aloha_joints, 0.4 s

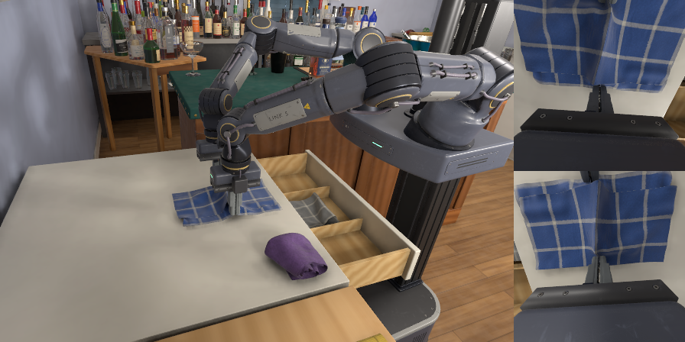R joints 18 79 42 69 -67 58 -46, 586 -90 809, 1 15 -99, 100 -6 0, 2. L joints 5 81 34 61 -63 62 -50, 593 47 808, 0 -3 -100, -100 6 0, 2. Torso joints 584. Base. Camera 837 680 1301, -37 -79 -49, -91 41 4
[0.090, 1.413, 0.588, 1.066, -1.103, 1.076, -0.865, 0.01, 0.309, 1.372, 0.729, 1.204, -1.173, 1.020, -0.802, 0.02, 0.584, 0.000, 0.000, 0.000]

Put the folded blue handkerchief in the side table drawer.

[0.088, 1.360, 0.603, 1.092, -1.074, 1.104, -0.858, 0.00, 0.306, 1.328, 0.754, 1.224, -1.152, 1.058, -0.806, 0.00, 0.584, 0.000, 0.000, 0.000]
